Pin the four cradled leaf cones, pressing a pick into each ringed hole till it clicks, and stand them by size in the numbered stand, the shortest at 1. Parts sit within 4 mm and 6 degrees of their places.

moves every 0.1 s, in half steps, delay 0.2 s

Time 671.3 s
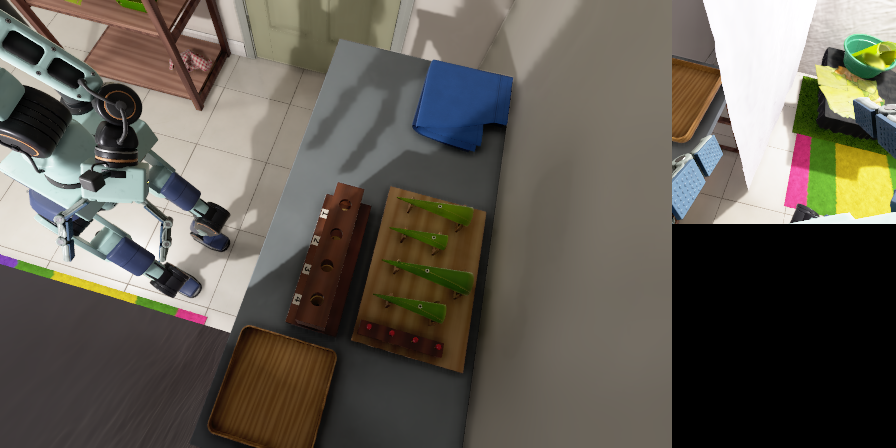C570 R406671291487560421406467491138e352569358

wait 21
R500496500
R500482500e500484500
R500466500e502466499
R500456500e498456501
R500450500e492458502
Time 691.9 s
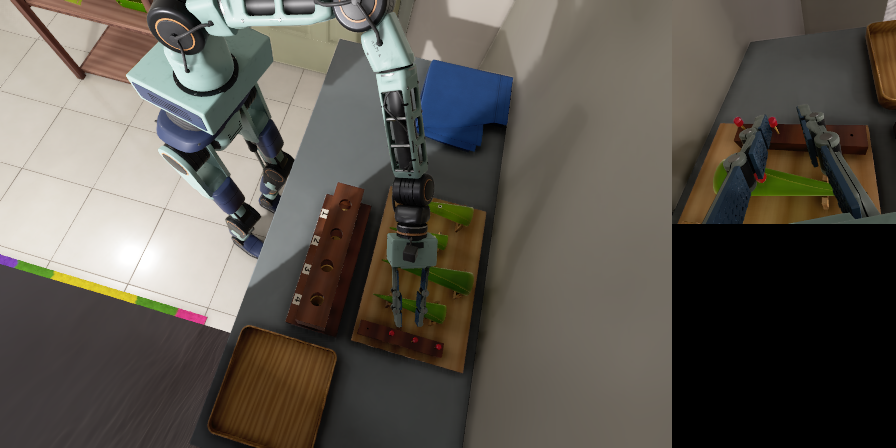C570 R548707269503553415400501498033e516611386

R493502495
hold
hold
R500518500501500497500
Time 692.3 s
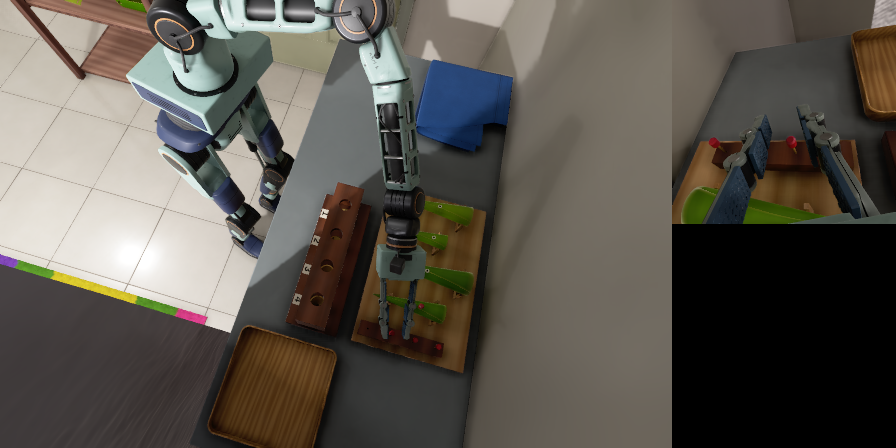C570 R542709265499551414400501502033e516614383

R500534500
R500536500
R500528500
R500516500
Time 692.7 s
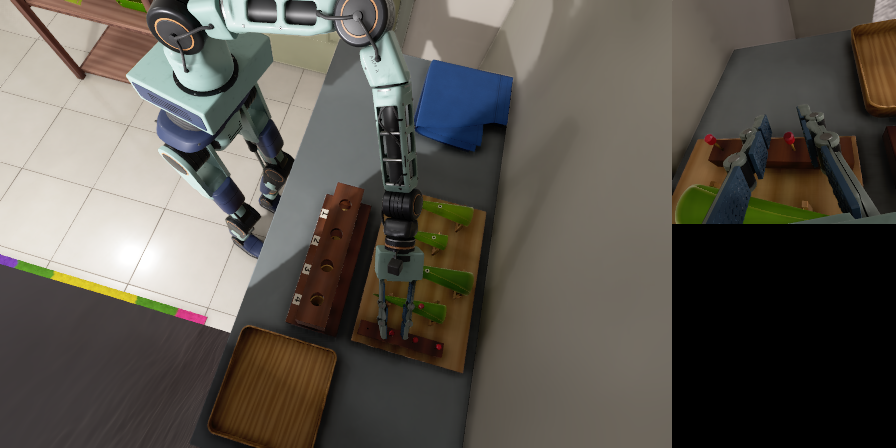C570 R542714265500552414400502502033e517618383

hold
hold
hold
R500500500500500500467
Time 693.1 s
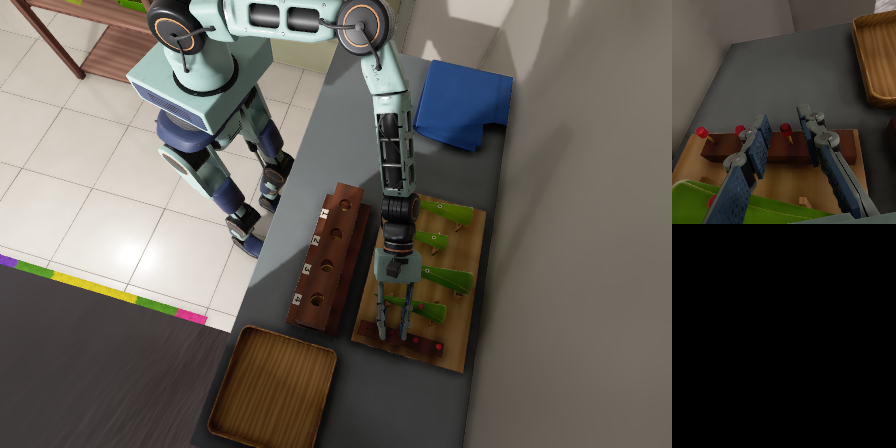C570 R542717265500552414400502502033e518620383

hold
hold
hold
hold
hold
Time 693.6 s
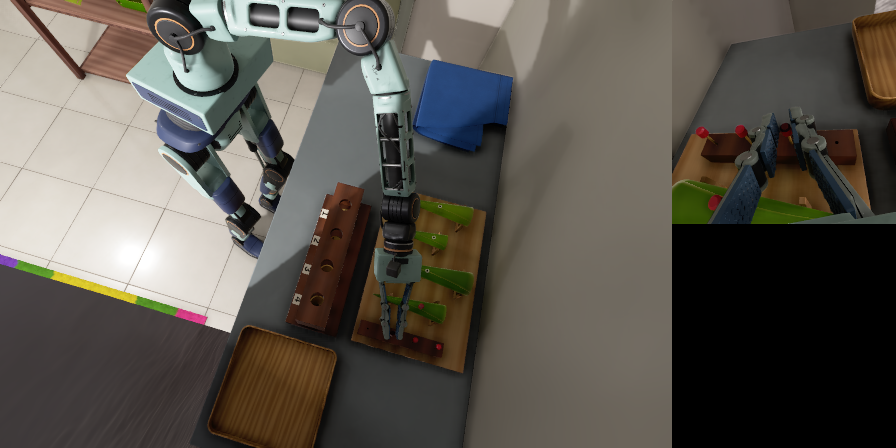C570 R542717265500552414400502502011e518620383

hold
hold
R500494500
R500484500
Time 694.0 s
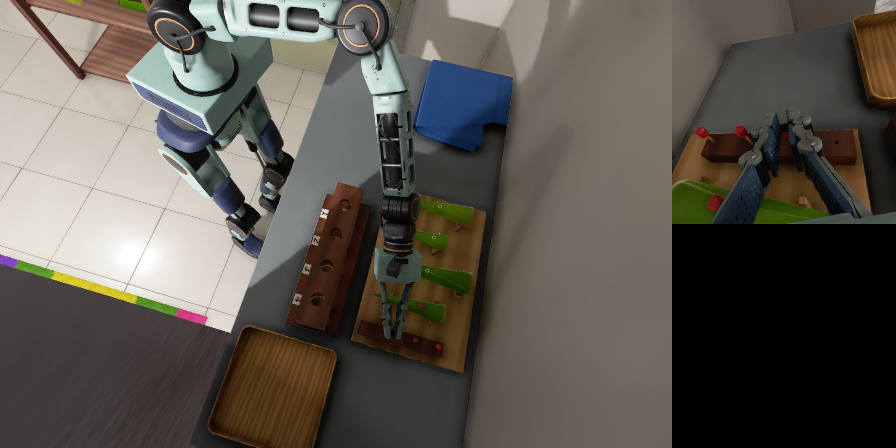C570 R542717265500552414400502502010e518620383

R500466500
R500450500
R501438506e491452512
R507434512500498500500e488446516
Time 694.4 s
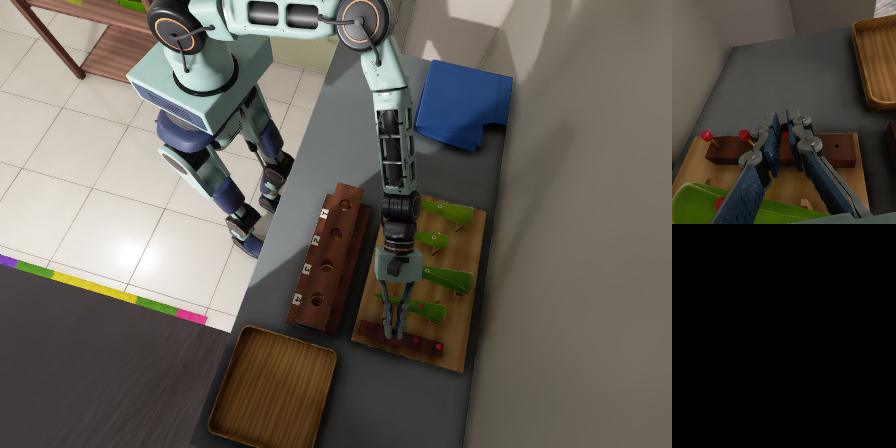C570 R542713264500551414400502501010e517617384

R516442528500496500500
R524458544501494502500
R538474564501494502500
R548490583501492502500
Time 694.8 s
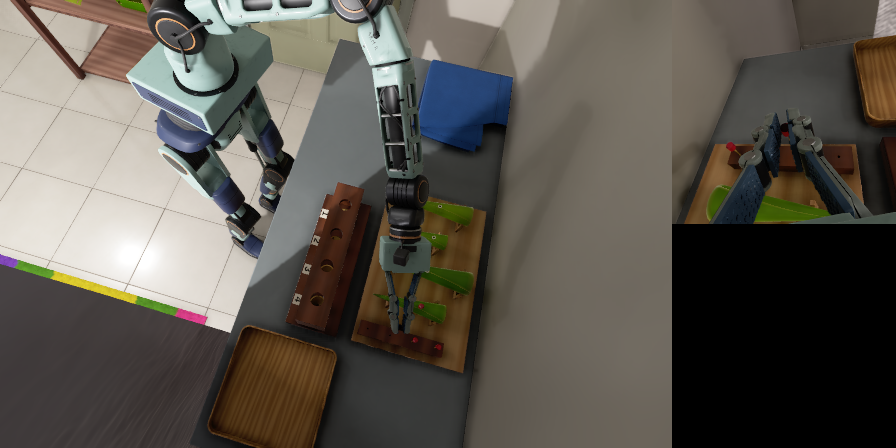C570 R544700268502552414400503500010e515605387

R551500593501492502500
R552504594503492501500
R549508585504492503500
R534514561
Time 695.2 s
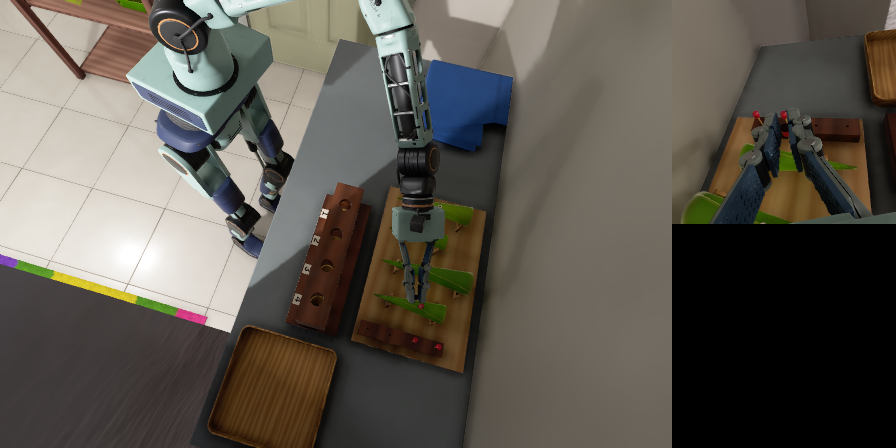C570 R553696284506552415400501494010e514599397

R519514535500498500500
R510508515500498500500
hold
hold
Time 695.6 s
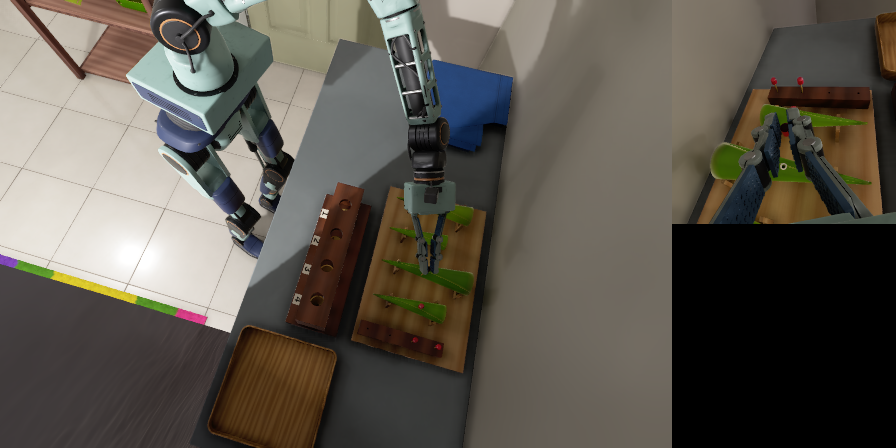C570 R561698299509553416400501490010e513598402

hold
hold
R511502508
R521502513e503506505
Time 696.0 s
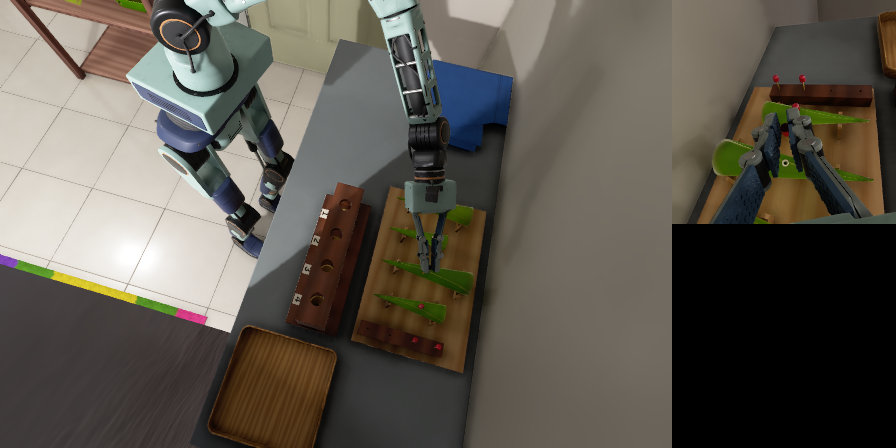C570 R561699299509554416401500489010e513598402

R521504513
R514504508
R506506503
R503508501
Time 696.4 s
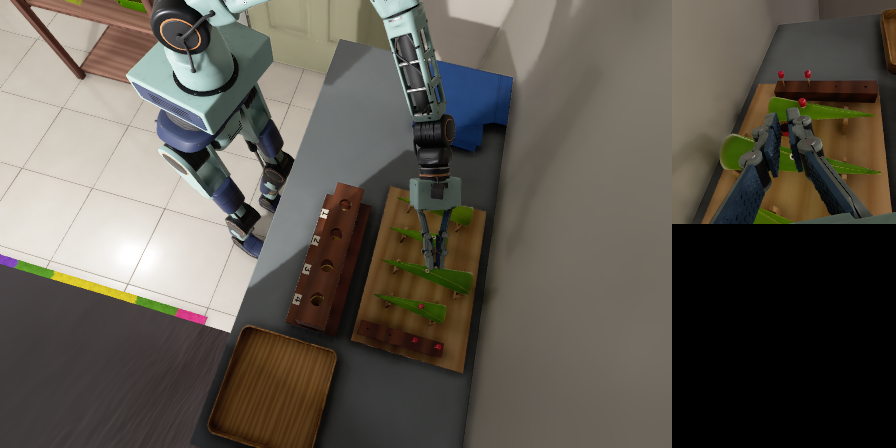C570 R565699301509554416401500490010e514599403

R500510500
R500510500
R500506500
hold
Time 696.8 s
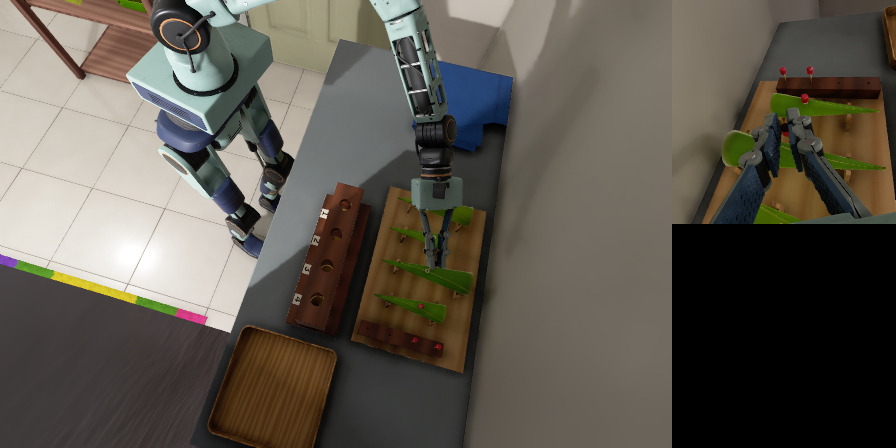C570 R566701302509554416401500490010e515601403

hold
R500514500
R500530500
R500542500
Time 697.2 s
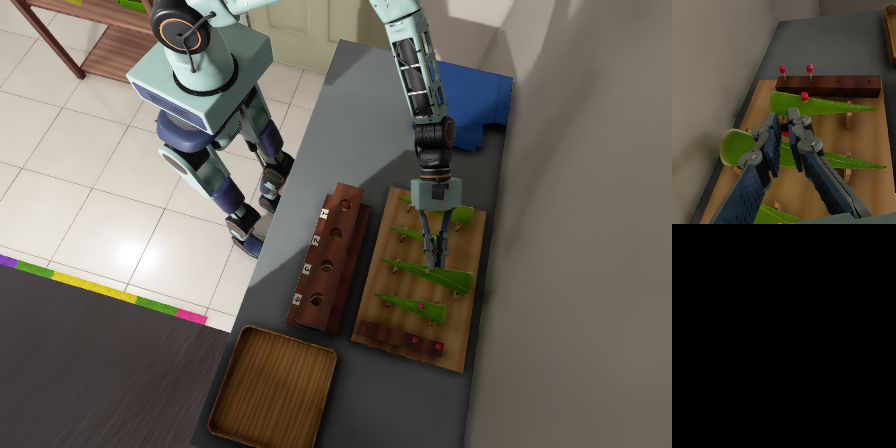C570 R566702302509554416401500489010e515602403

R500544500
R500538500
R500528500
R500520500
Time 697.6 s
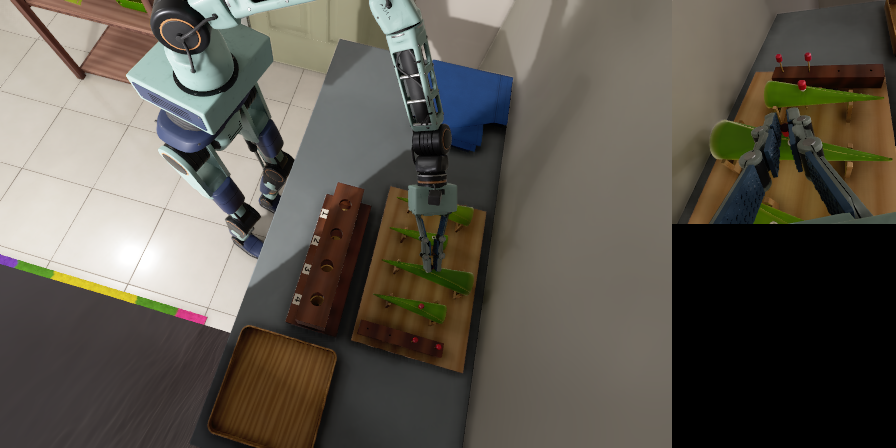C570 R566710302509554416401500490010e517608403

R500514500
R500508500
hold
hold
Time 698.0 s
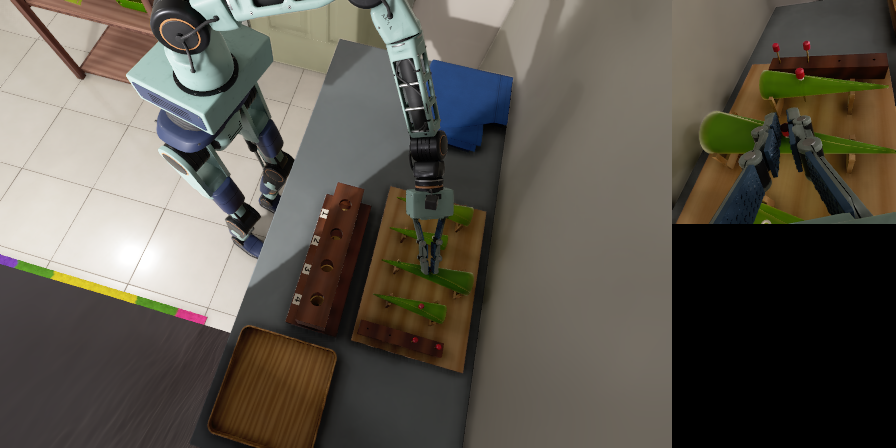C570 R566714302509554416401500490010e518612403

R500504500502500499523
hold
hold
hold
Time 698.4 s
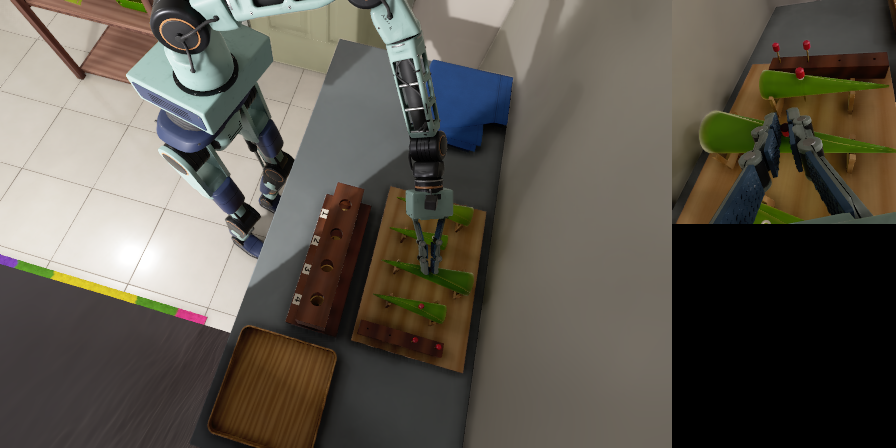C570 R566715302509554416401501489013e519612403

hold
hold
R501490497
R498472492
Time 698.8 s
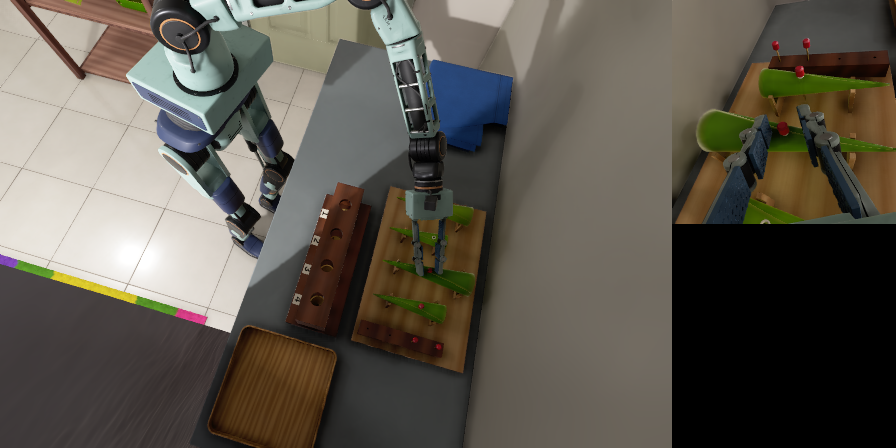C570 R566715302509554416401501490034e518612403

R491464468
R482472439498500501500
R476482412
R473492398497500499500e502520453
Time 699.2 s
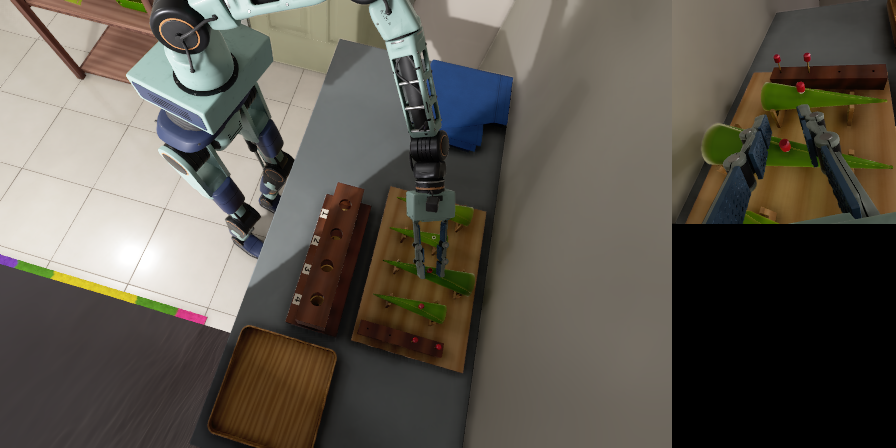C570 R564709297509554416401501489034e517608401

R472498392e502530451
R473500394497498499500e499532445
R473504403e497532445
R479508425
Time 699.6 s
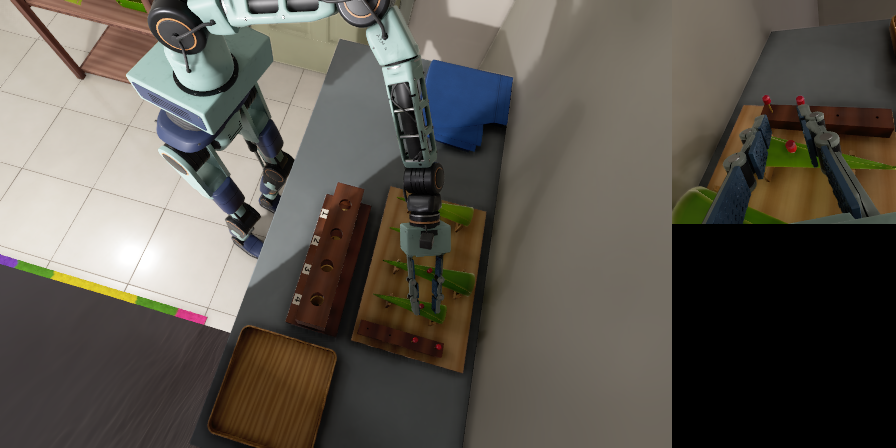C570 R559708275509552415401501490034e517611390

R490506457499500498500
R496504481
hold
hold
